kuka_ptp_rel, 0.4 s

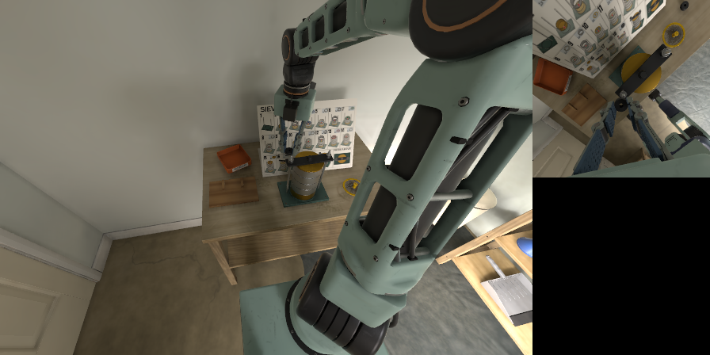R joints 43 16 45 106 -13 63 -143, 460 -36 265, 0 0 -100, -50 -86 0, 25. Torso joints 340. Base. Head -10 50. Camera -4 121 692, 63 -11 -77, -17 -98 0

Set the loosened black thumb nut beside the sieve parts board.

PTP_REL {A1 -13.66, A2 -0.52, A3 -6.35, A4 7.08, A5 1.20, A6 -7.80, A7 53.02}
GRIP(16.2)
